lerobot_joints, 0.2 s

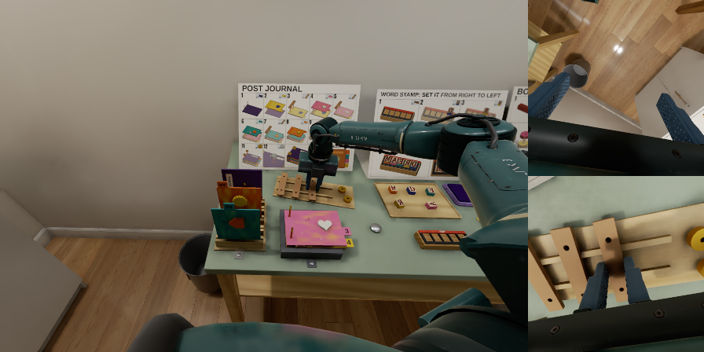R joints 78 50 -99 70 -91 70 53, 531 -375 26, 1 0 -100, -53 -85 0, 21. L joints 0 125 27 111 -47 99 -147, 321 329 415, 0 0 -100, 0 100 0, 110. Torso joints 406. Base. Head -22 42. Camera 107 -31 541, 69 -28 -67, -37 -93 0
{"right_j1.pos": 78.1, "right_j2.pos": 50.4, "right_j3.pos": -98.9, "right_j4.pos": 70.1, "right_j5.pos": -91.2, "right_j6.pos": 70.1, "right_j7.pos": 52.8, "right_grip.pos": 19, "left_j1.pos": 0.4, "left_j2.pos": 124.6, "left_j3.pos": 27.3, "left_j4.pos": 111.5, "left_j5.pos": -47.4, "left_j6.pos": 98.5, "left_j7.pos": -146.6, "left_grip.pos": 100, "t1.pos": 406.0, "forward.pos": 0.0, "left.pos": 0.0, "turn_left.pos": 0.0, "pan.pos": -21.9, "tilt.pos": 41.9}

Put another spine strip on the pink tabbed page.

{"right_j1.pos": 79.0, "right_j2.pos": 51.2, "right_j3.pos": -98.8, "right_j4.pos": 71.7, "right_j5.pos": -91.4, "right_j6.pos": 71.0, "right_j7.pos": 53.6, "right_grip.pos": 0, "left_j1.pos": 0.4, "left_j2.pos": 124.6, "left_j3.pos": 27.3, "left_j4.pos": 111.5, "left_j5.pos": -47.5, "left_j6.pos": 98.5, "left_j7.pos": -146.6, "left_grip.pos": 100, "t1.pos": 406.1, "forward.pos": -0.1, "left.pos": 0.0, "turn_left.pos": 0.0, "pan.pos": -21.9, "tilt.pos": 41.9}
